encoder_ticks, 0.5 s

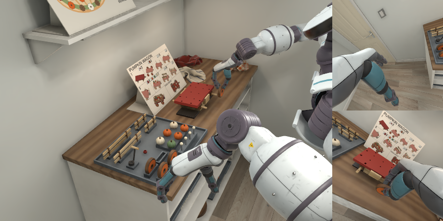R joints 116 80 -98 129 54 -61 58, 612 -346 130, 1 0 -100, 100 2 1, 9, tips 21 42 153, 33 71 155, 9 71 154. L joints 127 118 -82 144 70 -85 58, 378 538 270, 1 0 -100, -83 -56 -1, 119, tips 21 14 152, 30 -130 154, 6 -130 154. Torso joints 460. Base. Camera 120 1052 897, 44 -72 -53, -87 -49 -6
3367,2961,932,3520,2663,1350,2706,9,21,42,153,33,71,155,9,71,154,3496,3394,1111,3684,2841,1076,2705,119,21,14,152,30,-130,154,6,-130,154,460,0,0,2048

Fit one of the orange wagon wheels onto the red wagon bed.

3334,2973,905,3493,2624,1405,2701,0,23,59,147,32,62,152,8,62,150,3495,3395,1109,3685,2838,1076,2705,119,21,14,152,30,-130,154,6,-130,154,460,0,0,2048
